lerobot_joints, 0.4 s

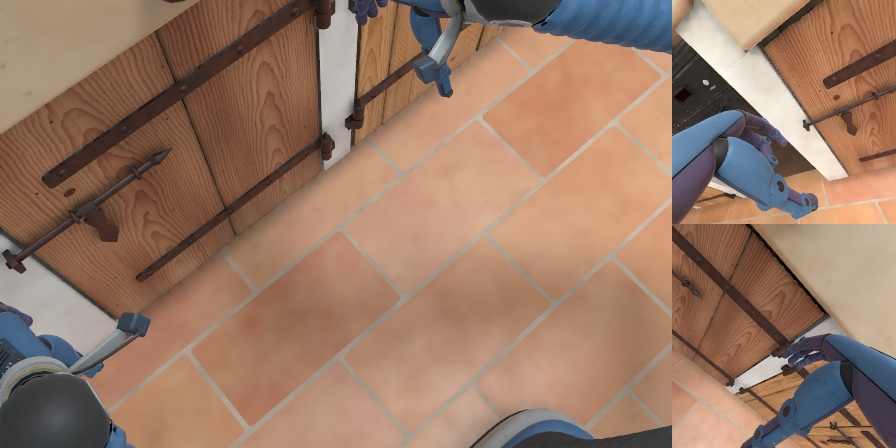R joints 49 41 -44 118 30 -89 50, 708 -196 694, 0 0 -100, 100 0 0, 116, tips 15 -27 139, 23 111 142, 6 111 142, -11 111 137. L joints 20 16 -1 119 7 -85 29, 703 318 632, 16 -12 -98, -94 -33 -11, 50, tips 15 4 143, 15 -88 142, 6 -34 80, -8 -32 71. Torso joints 220. Camera 393 182 1427, 26 -22 -94, -65 -76 0
{"right_j1.pos": 48.9, "right_j2.pos": 40.8, "right_j3.pos": -44.0, "right_j4.pos": 117.8, "right_j5.pos": 29.8, "right_j6.pos": -88.7, "right_j7.pos": 50.4, "right_grip.pos": 100, "right_thumb_x.pos": 15.0, "right_thumb_y.pos": -27.0, "right_thumb_z.pos": 138.7, "right_index_x.pos": 23.1, "right_index_y.pos": 110.7, "right_index_z.pos": 142.2, "right_middle_x.pos": 6.1, "right_middle_y.pos": 110.9, "right_middle_z.pos": 142.1, "right_ring_x.pos": -10.6, "right_ring_y.pos": 111.5, "right_ring_z.pos": 137.5, "left_j1.pos": 20.0, "left_j2.pos": 15.7, "left_j3.pos": -1.2, "left_j4.pos": 118.6, "left_j5.pos": 6.9, "left_j6.pos": -84.7, "left_j7.pos": 28.7, "left_grip.pos": 43, "left_thumb_x.pos": 15.2, "left_thumb_y.pos": 4.0, "left_thumb_z.pos": 143.1, "left_index_x.pos": 14.9, "left_index_y.pos": -87.8, "left_index_z.pos": 142.1, "left_middle_x.pos": 6.4, "left_middle_y.pos": -34.4, "left_middle_z.pos": 80.3, "left_ring_x.pos": -8.5, "left_ring_y.pos": -31.5, "left_ring_z.pos": 71.0, "t1.pos": 220.4}

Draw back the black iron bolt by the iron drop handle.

{"right_j1.pos": 47.7, "right_j2.pos": 43.8, "right_j3.pos": -42.3, "right_j4.pos": 117.9, "right_j5.pos": 31.7, "right_j6.pos": -86.5, "right_j7.pos": 49.1, "right_grip.pos": 100, "right_thumb_x.pos": 15.0, "right_thumb_y.pos": -27.0, "right_thumb_z.pos": 138.7, "right_index_x.pos": 23.1, "right_index_y.pos": 110.7, "right_index_z.pos": 142.2, "right_middle_x.pos": 6.1, "right_middle_y.pos": 110.9, "right_middle_z.pos": 142.1, "right_ring_x.pos": -10.6, "right_ring_y.pos": 111.5, "right_ring_z.pos": 137.5, "left_j1.pos": 16.3, "left_j2.pos": 12.1, "left_j3.pos": -5.4, "left_j4.pos": 114.6, "left_j5.pos": -6.5, "left_j6.pos": -74.2, "left_j7.pos": 48.5, "left_grip.pos": 33, "left_thumb_x.pos": 15.0, "left_thumb_y.pos": -2.9, "left_thumb_z.pos": 143.3, "left_index_x.pos": 14.9, "left_index_y.pos": -76.5, "left_index_z.pos": 142.1, "left_middle_x.pos": 7.0, "left_middle_y.pos": -34.7, "left_middle_z.pos": 80.0, "left_ring_x.pos": -8.5, "left_ring_y.pos": -31.5, "left_ring_z.pos": 70.9, "t1.pos": 220.7}
